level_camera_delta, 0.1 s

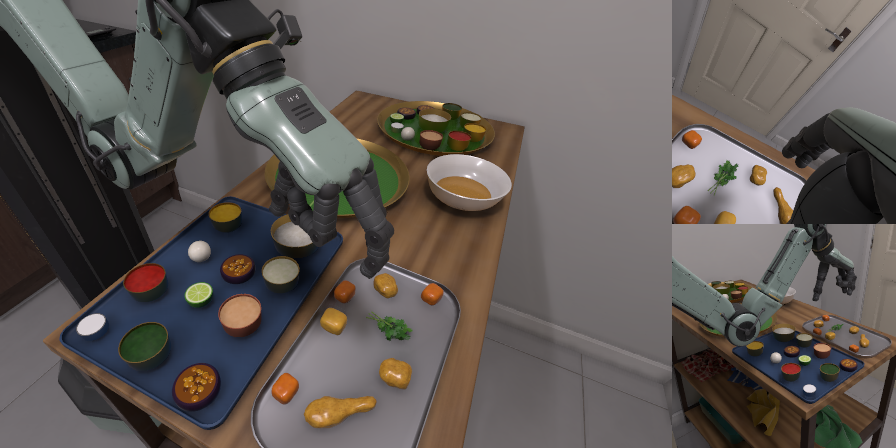R -4 270 303, 0 100 0, 80 0 -60, 115, tips 19 -13 147, 30 125 149, 8 126 150, -14 49 80. Base. Camera 456, 2 65 76, 100 -4 0

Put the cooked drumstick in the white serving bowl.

R498498501500500500500t500500500i500500500r500500500 B529500480
